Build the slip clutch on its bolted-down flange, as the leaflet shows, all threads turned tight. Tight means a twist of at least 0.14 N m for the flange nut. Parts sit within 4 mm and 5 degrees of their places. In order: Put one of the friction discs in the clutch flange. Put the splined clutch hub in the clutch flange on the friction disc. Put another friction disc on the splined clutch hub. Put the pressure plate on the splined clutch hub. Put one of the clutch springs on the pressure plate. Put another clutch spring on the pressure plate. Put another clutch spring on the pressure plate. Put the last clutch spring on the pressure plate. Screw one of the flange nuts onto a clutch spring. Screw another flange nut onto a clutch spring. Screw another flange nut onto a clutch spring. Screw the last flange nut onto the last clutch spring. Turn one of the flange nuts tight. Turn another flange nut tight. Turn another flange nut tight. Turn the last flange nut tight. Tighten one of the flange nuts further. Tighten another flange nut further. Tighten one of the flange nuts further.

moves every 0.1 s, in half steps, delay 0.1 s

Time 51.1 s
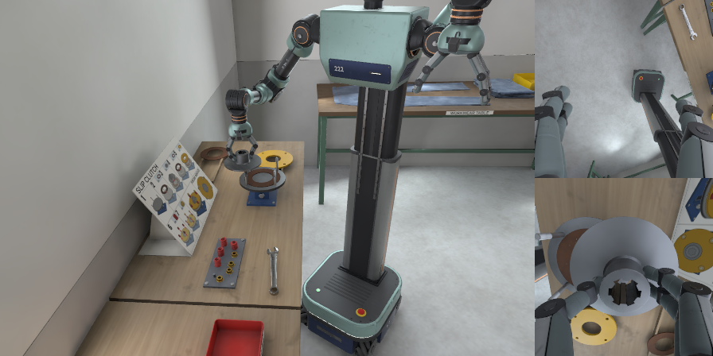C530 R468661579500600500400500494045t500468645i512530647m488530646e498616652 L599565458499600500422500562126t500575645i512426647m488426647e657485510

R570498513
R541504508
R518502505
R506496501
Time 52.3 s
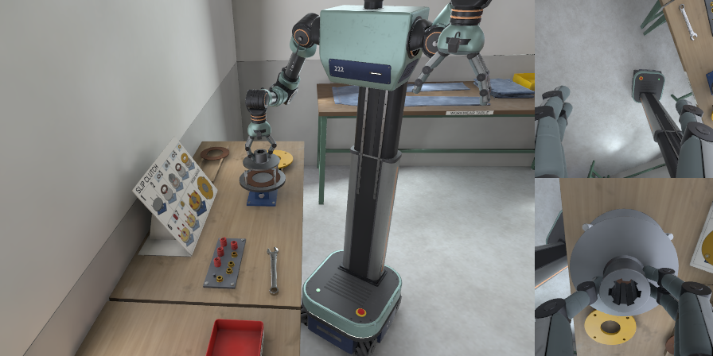C530 R483663582500600500400500494045t500468645i512530647m488530646e511620655 L599565458499600500422500562126t500575645i512426647m488426647e656485510

hold
hold
R505498503
R505506503
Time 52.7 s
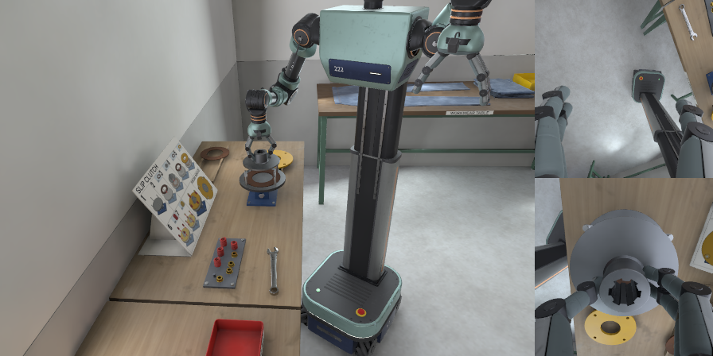C530 R483663582500600500400500494045t500468645i512530647m488530646e512620654 L599565458499600500422500562126t500575645i512426647m488426647e656485510

R505512503
R504516502
R504528502
R502538501
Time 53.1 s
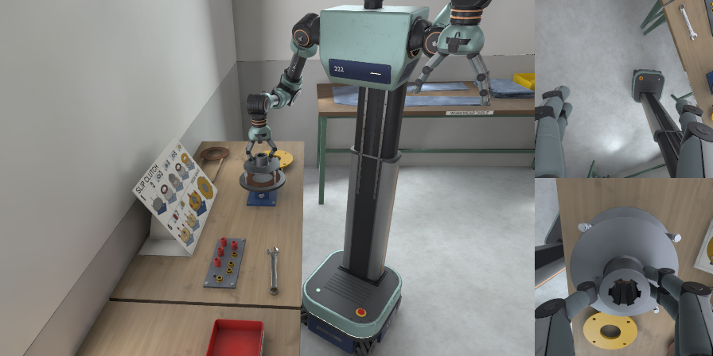C530 R483668582500600500400500494045t500468645i512530647m488530646e515621654 L599565458499600500422500562126t500575645i512426647m488426647e656485510

R504546502
R502542501
R504530502
R502516501
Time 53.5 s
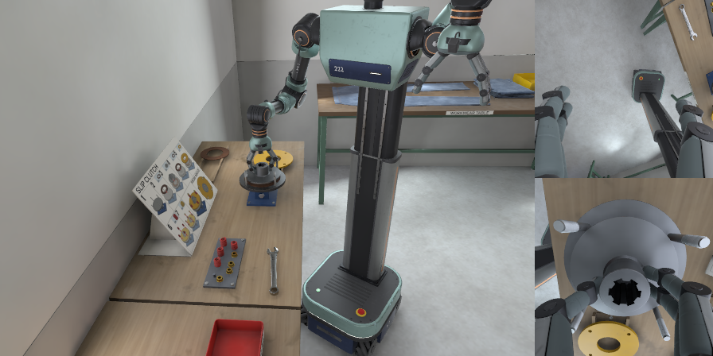C530 R483679582500600500400500494045t500468645i512530647m488531646e521624652 L599565458499600500422500562126t500575645i512426647m488426647e656485510

R502500501
hold
hold
R504500502t500519495i500485496m500485496
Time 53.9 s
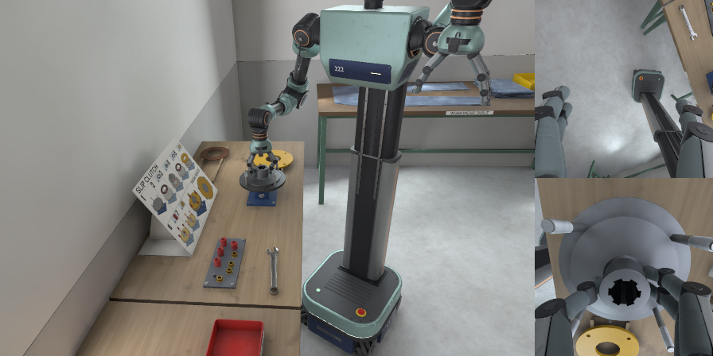C530 R483681582500600500400500494045t500468645i512530647m488530646e523624651 L599565458499600500422499562126t500575645i512426647m488426647e656485510

R504500502500502500500t500501500i500499500m500499500
Rt500498500i500501500m500501500
Rt500497500i500502500m500502500
Rt500497500i500503500m500503500
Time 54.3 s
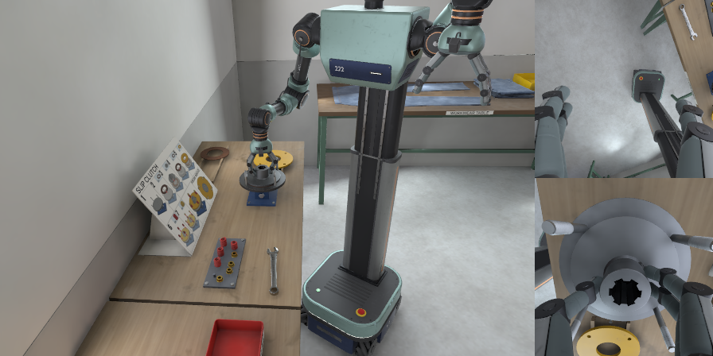C530 R484681582500600500400500494050t500466645i512533647m488533647e523624651 L599565458499600500422499562126t500575645i512426647m488426647e656485510

Rt500493500i500508500m500507500
R501498503t500491500i500511500m500510500
R501496503i500508500m500508500
R501482503m500504500
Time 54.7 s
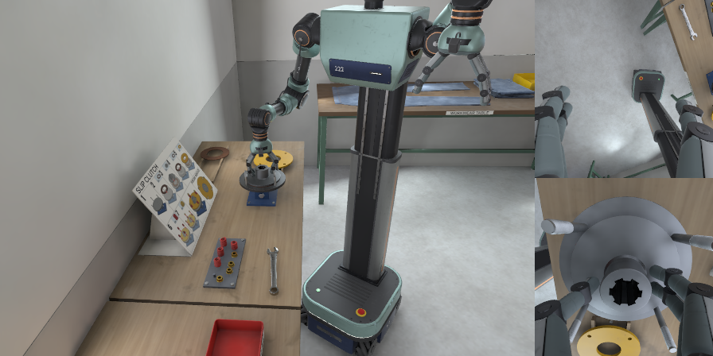C530 R484681582500600500400500495065t500459645i512541647m488541647e523624651 L599565458499600500422499562126t500575645i512426647m488426647e656485510

R500464500
R500442500
R499430502
R501438503
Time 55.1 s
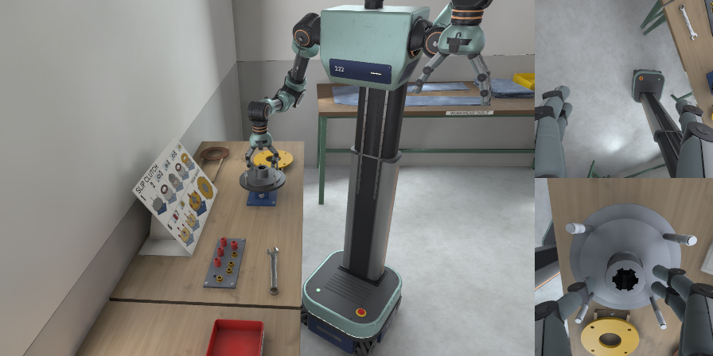C530 R484672582500600500400500495069t500457645i512543647m488543647e520623652 L599565458499600500422499562126t500575645i512426647m488426647e656485510

R501452503
R501474503
hold
hold
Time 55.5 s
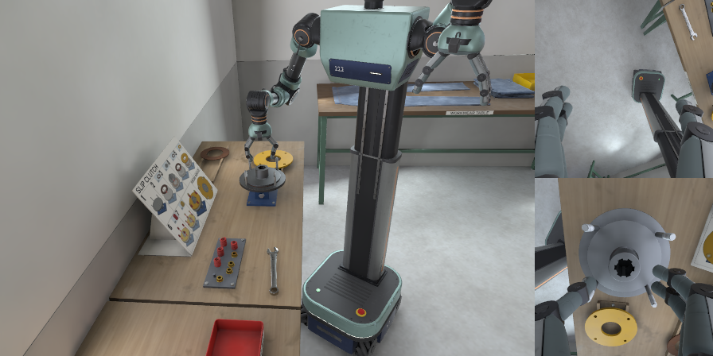C530 R484664582500600500400500495070t500457645i512543647m488543647e513620654 L599565458499600500422499562126t500575645i512426647m488426647e656485510

hold
hold
hold
R499500502
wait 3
Rt500496501i500503500m500504500
Rt500481500i500518500m500519500
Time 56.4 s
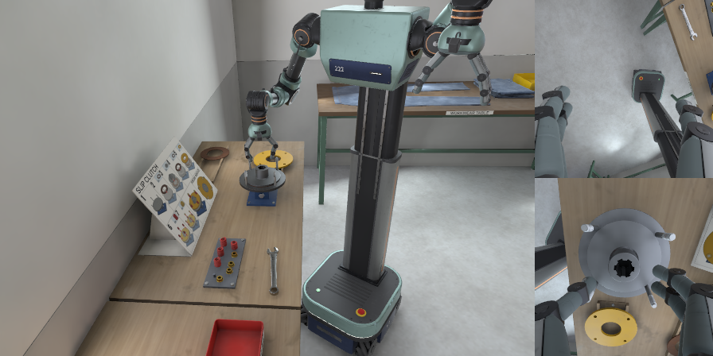C530 R483664582500600500400500495070t500457645i512543647m488543647e513620654 L599565458499600500422499562126t500575645i512426647m488426647e656485510

Rt500460493i500540493m500540493
Rt500451484i500547487m500547487
Rt500460480i500541482m500540482
Ri500525486m500525486
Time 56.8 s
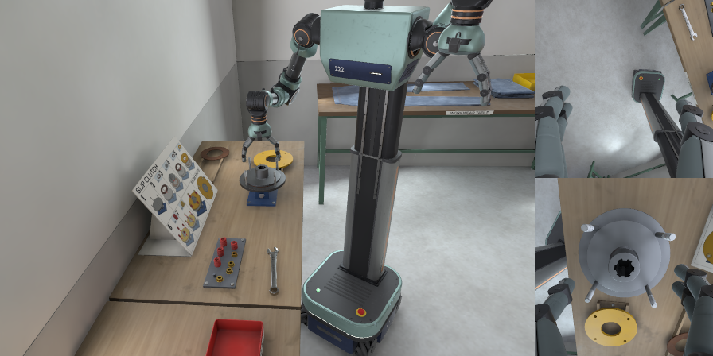C530 R483664582500600500400500495126t500421641i512578643m488578643e513620654 L599565458499600500422499562126t500575645i512426647m488426647e656485510

Rt500491492
hold
Rt500497497m500501499
R491498504500502500500t500507506i500490505m500490505
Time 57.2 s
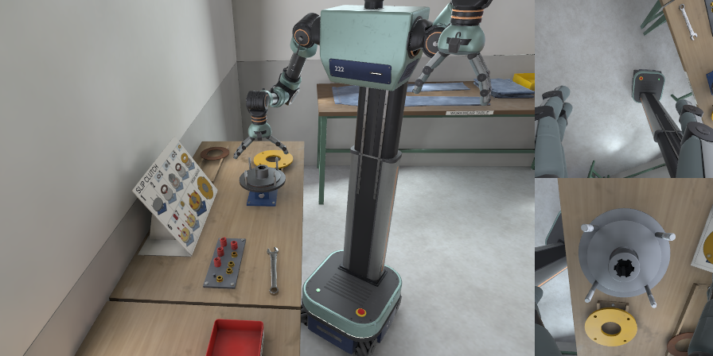C530 R483664582500600500400500495126t500399627i512603629m488602629e513620654 L599565458499600500422499562126t500575645i512426647m488426647e656485510

R477498510500504500500t500502502i500498501m500498501
R453498521500508500500t500510507i500492505m500493505
R428496531500512500500t500504504i500497501m500495503
R413496538500514500500m500495503
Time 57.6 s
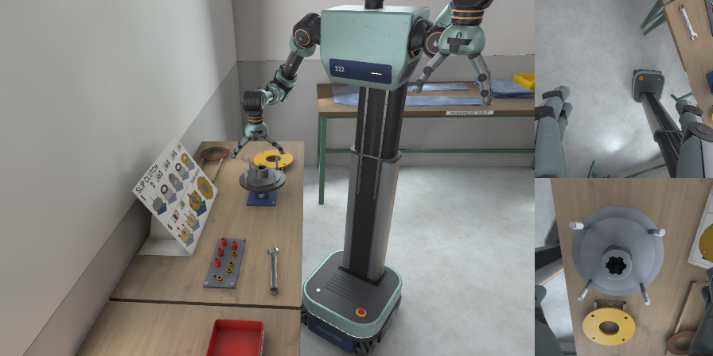C530 R478664584500600501400500498126t500403630i512598632m488598632e505615658 L599565458499600500422499562126t500575645i512426647m488426647e656485510

R410496539498514499500t500502503i500497501m500497502
R425494533498512499500t500501501i500500499m500501499
R447494524499510502500t500514507i500491505m500491504
R470496514t500502501i500497502m500499500
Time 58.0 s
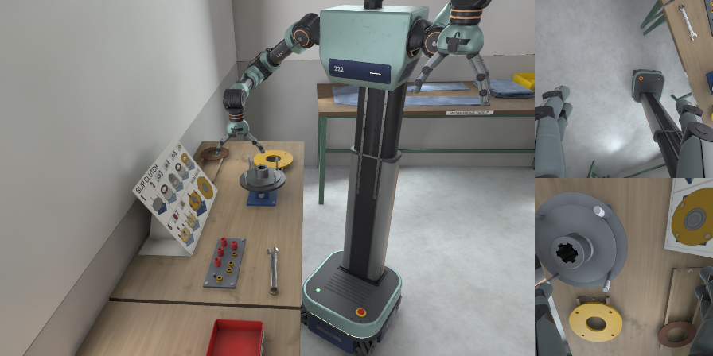C530 R460664591501600500400501508126t500407634i512592634m488592635e485594666 L599565458499600500422500562126t500575645i512426647m488426647e656485510

Rt500506503i500495503m500498501
R502498501500500500500t500495497i500502499m500502499
R502498501t500496498
Ri500502499
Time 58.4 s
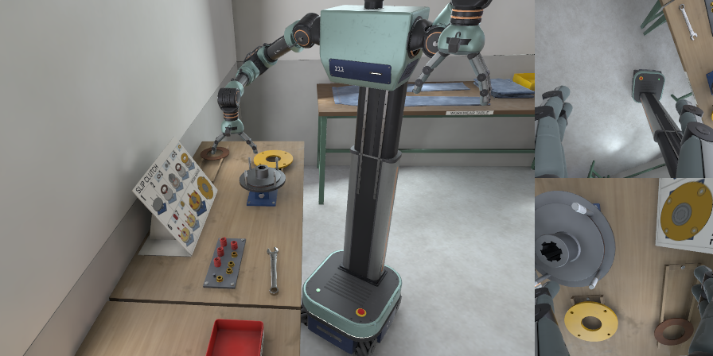C530 R456663593500600500400500510126t500413637i512588637m488589636e483590666 L599565458499600500422499562126t500575645i512426647m488426647e656485510

B497498500
B487492500
B474484500
B462476500
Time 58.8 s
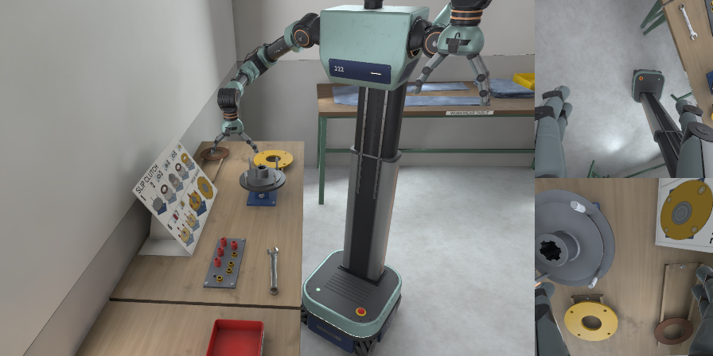C530 R456663594500600501400500510126t500409635i512590636m488590636e483590669 L599566459499600500422499562126t500575645i512426647m488426647e657485512

B454471501
B450469501
B453471500
B458474500
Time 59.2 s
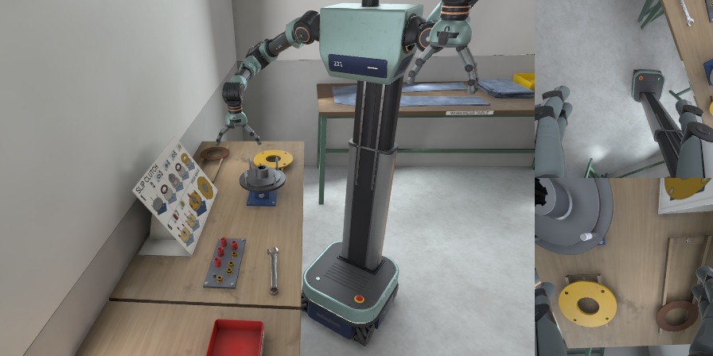C530 R459663617500600500400500510126t500409635i512590636m488590636e484589690 L602565483499600500422499562126t500575645i512426647m488426647e660486534

B469480500
B481488500
hold
hold
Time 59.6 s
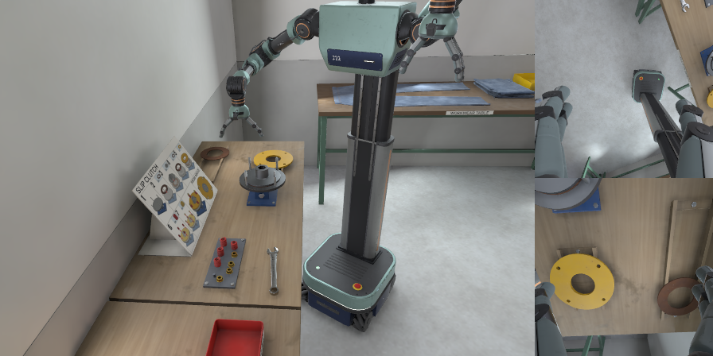C530 R460663635500600500400500510126t500409635i512590636m488590636e487591707 L604564501499600499422500562126t500575645i512426647m488426647e661485550

hold
hold
hold
hold
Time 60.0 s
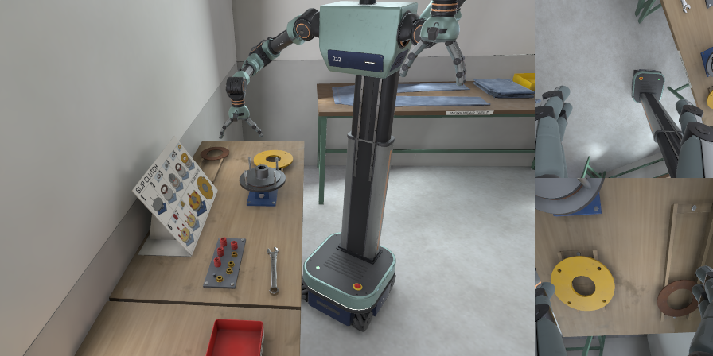C530 R460663632500600501400500510126t500409635i512590636m488590636e487591706 L603566497499600500422499562126t500575645i512426647m488426647e660485550

R493504519 B500500500
R479512528
R462524543 L501502494
R447534558
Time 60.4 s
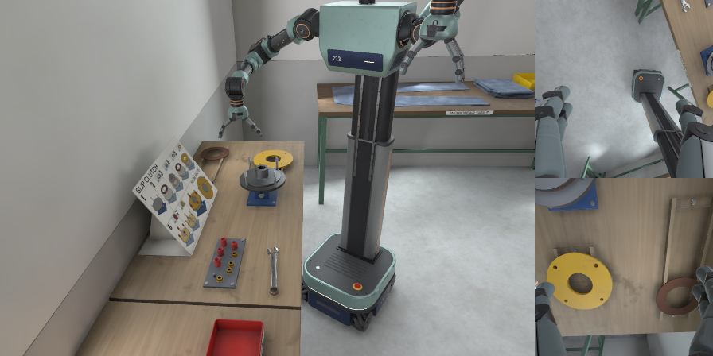C530 R458665636500600500400500510126t500409635i512590636m488590636e486587708 L604565499499600500422500562126t500575645i512426647m488426647e661485550

R435540574
R430544583
R429546590
R428546591
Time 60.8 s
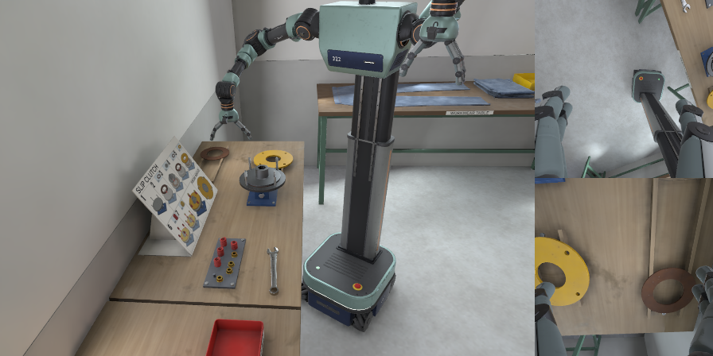C530 R444673650500600500400500510126t500409635i512590636m488590636e482577709 L603566498499600500422499562126t500575645i512426647m488426647e661485550

R427546589
R427546586499500502500
R434542576
R445536564
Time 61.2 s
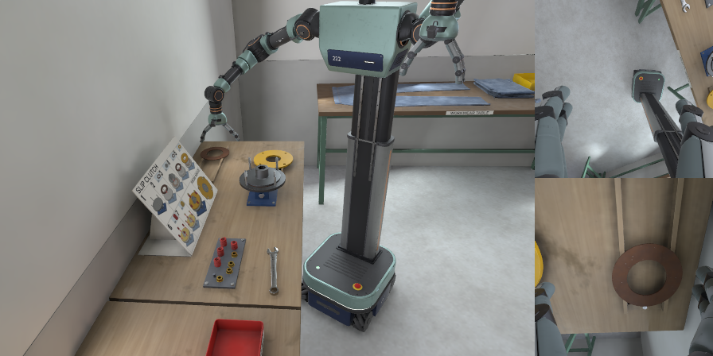C530 R428684669501600499400501510126t500409635i512590636m488590636e485585708 L603565498499600500422499562126t500575645i512426647m488426647e661485550

R464534544
R484528523
R495514509
R501502503
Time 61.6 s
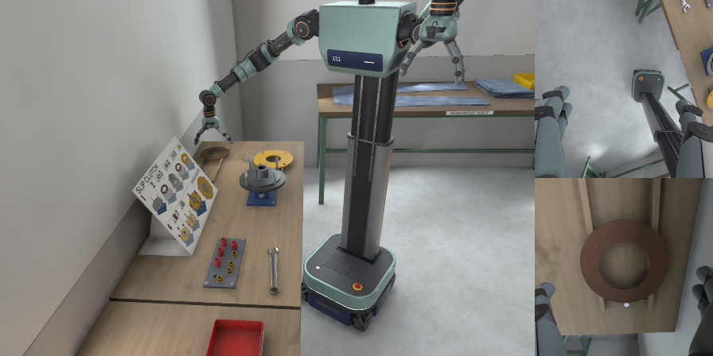C530 R419692679501600499400501510126t500409635i512590636m488590636e486595701 L603565498499600500422500562126t500575645i512426647m488426647e661485550

hold
hold
hold
hold
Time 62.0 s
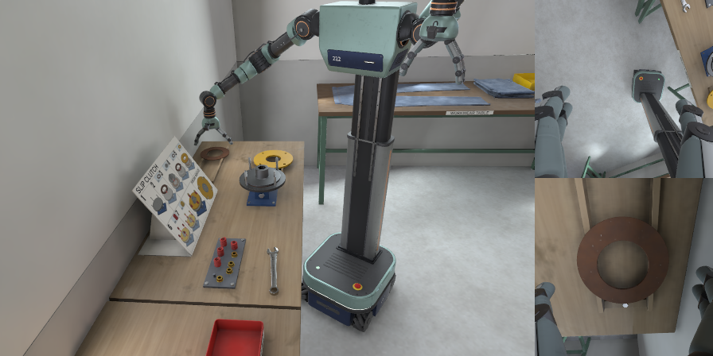C530 R419692679500600500400500510126t500409635i512590636m488590636e486595701 L603565498499600500422499562126t500575645i512426647m488426647e661485550

R503498499
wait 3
R503510499
R504526497
R502542496
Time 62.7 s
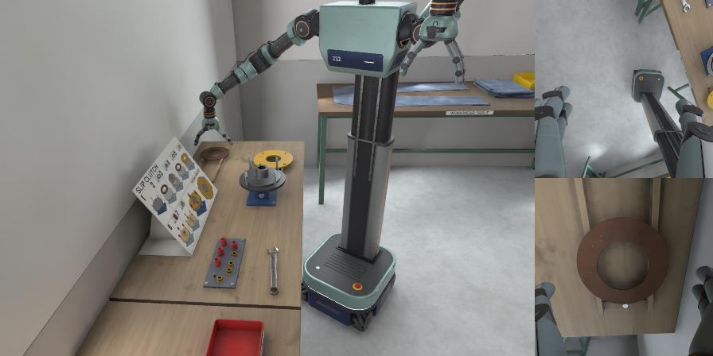C530 R419693679500600500400500510126t500409635i512590636m488590636e486596700 L603565498499600500422500562126t500575645i512426647m488426647e661485550

R502550496
R504544497
R504532500
R502514501502500501500
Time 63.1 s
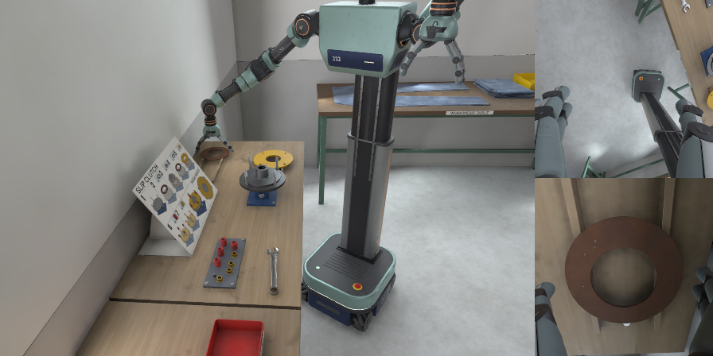C530 R420703678500600499400500510126t500409635i512590636m488590636e487604692 L603565498499600500422500562126t500575645i512426647m488426647e660485550

R502504501
hold
R502498501500500500500
hold
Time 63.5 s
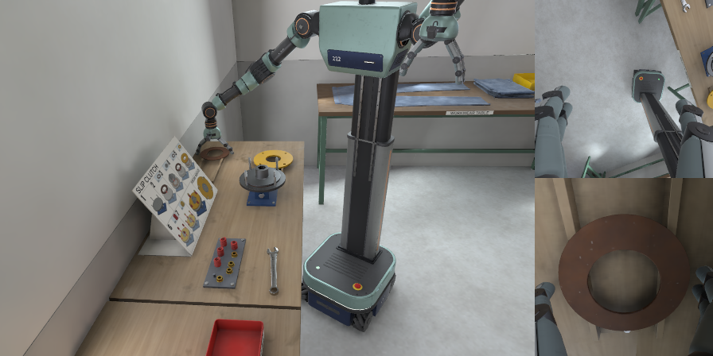C530 R420705678500600500400500510126t500409635i512590636m488590636e487605689 L603565498499600500422500562126t500575645i512426647m488426647e661485550

hold
Rt500505504i500496503m500497503
Rt500513509i500489508m500489508
Rt500513509i500489508m500489508
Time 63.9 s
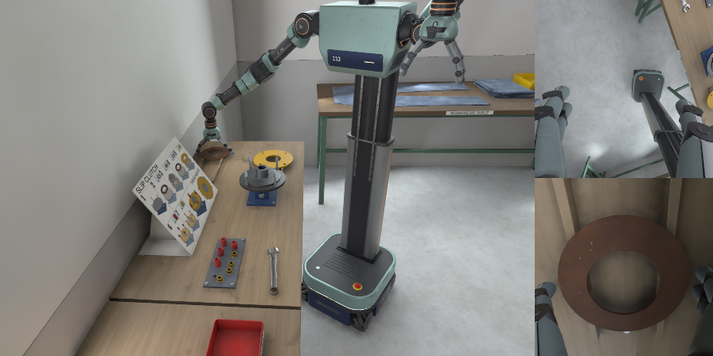C530 R420705678500600500400500510126t500411637i512588637m488589637e487605689 L603565498499600500422500562126t500575645i512426647m488426647e661485550

R504496502t500514507i500488508m500487508
Rt500502501i500498501m500498501
Rt500504501i500496501m500496501
R502498501t500507503i500495502m500494502
